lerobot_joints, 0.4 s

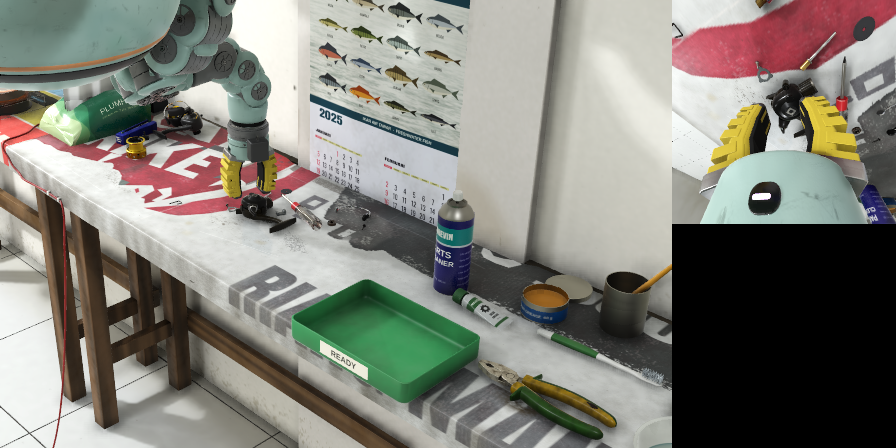R joints -26 -5 -31 32 -58 -32 -77, 411 112 775, 0 1 -100, 94 -34 -1, 35. Torso joints 648. Camera -589 -1089 1512, 63 62 -46, 71 -71 2
{"j1.pos": -25.6, "j2.pos": -5.0, "j3.pos": -30.6, "j4.pos": 31.9, "j5.pos": -58.0, "j6.pos": -31.6, "j7.pos": -76.9, "grip.pos": 40, "t1.pos": 648.3}

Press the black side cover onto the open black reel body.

{"j1.pos": -25.1, "j2.pos": -4.9, "j3.pos": -29.6, "j4.pos": 31.9, "j5.pos": -56.3, "j6.pos": -32.0, "j7.pos": -75.4, "grip.pos": 11, "t1.pos": 647.4}
